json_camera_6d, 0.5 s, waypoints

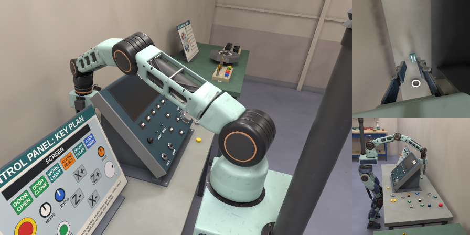R -368 62 1119, -9 88 47, 99 14 -7, 36. Base. Camera 1480, 9 -88 -47
{"arm": {"position": [-0.368, 0.062, 1.119], "rotation": [0.130, -0.459, 0.879, 0.988, 0.139, -0.074], "gripper": 0.036}, "base": [0.000, 0.000, 0.000]}

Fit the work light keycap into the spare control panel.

{"arm": {"position": [-0.362, 0.070, 1.126], "rotation": [0.131, -0.459, 0.879, 0.988, 0.139, -0.074], "gripper": 0.037}, "base": [0.000, 0.000, 0.000]}
